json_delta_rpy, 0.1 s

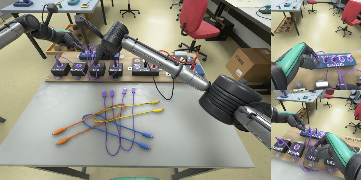R 600 169 73, 0 56 -83, 100 -8 -6, 2, tips 17 34 125, 16 58 126, 7 45 63, -10 43 56, -22 41 51. L 716 272 62, 2 -60 -80, -97 -21 12, 2, tips 17 -35 125, 16 -59 126, 7 -45 63, -10 -43 56, -22 -42 51. Base. Head 0 40. Camera 162 1 401, 64 0 -77, 0 -100 0

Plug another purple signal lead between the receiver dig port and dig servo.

{"right": {"position": {"x": -0.1, "y": 0.1, "z": -1.9}, "grip": 0.00}, "left": {"position": {"x": 0.2, "y": 0.0, "z": -1.9}, "rotation": {"roll": 0.0, "pitch": -0.2, "yaw": -0.2}, "grip": 0.00}}
